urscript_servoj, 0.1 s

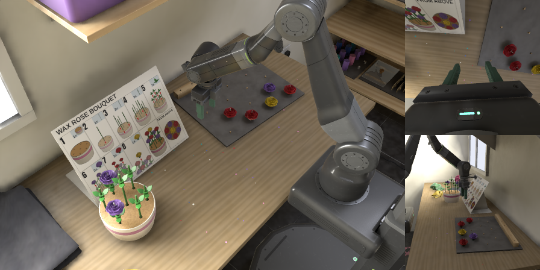R joints -20 39 87 0 53 11, 547 107 991, 0 0 -100, 15 -99 0, 60. Torso joints 525. Base. Camera -121 824 1988, 45 -47 -76, -72 -69 0
servoj([-0.3459, 0.6852, 1.5267, 0.0022, 0.9263, 0.1984])
rq_move(116)
set_torso([0.525])
set_base([0.000, 0.000, 0.0000])

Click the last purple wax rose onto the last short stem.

servoj([-0.2427, 0.6892, 1.5659, 0.0023, 0.8846, 0.1125])
set_base([0.000, 0.000, -0.0001])
